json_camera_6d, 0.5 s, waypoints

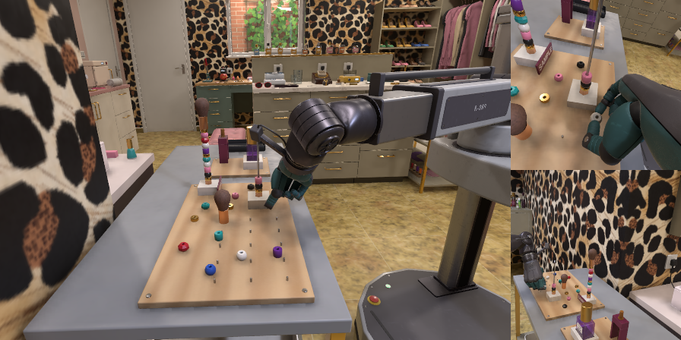R 31 75 631, -39 87 31, 26 -22 94, 0, tips 18 34 104, 19 61 104, 6 32 77, -8 29 69, -16 30 60. Base. Camera 316, -2 -94 -35
{"arm": {"position": [0.031, 0.075, 0.631], "rotation": [-0.884, -0.446, 0.138, 0.257, -0.219, 0.941], "gripper": 0.000, "thumb": [0.018, 0.034, 0.104], "index": [0.019, 0.061, 0.104], "middle": [0.006, 0.032, 0.077], "ring": [-0.008, 0.029, 0.069], "little": [-0.016, 0.030, 0.060]}, "base": [0.000, 0.000, 0.000]}

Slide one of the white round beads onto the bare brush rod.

{"arm": {"position": [0.042, -0.022, 0.627], "rotation": [-0.930, -0.340, -0.138, -0.071, -0.202, 0.977], "gripper": 0.000, "thumb": [0.018, 0.036, 0.102], "index": [0.019, 0.056, 0.101], "middle": [0.006, 0.033, 0.075], "ring": [-0.009, 0.030, 0.067], "little": [-0.016, 0.031, 0.061]}, "base": [0.000, 0.000, 0.000]}
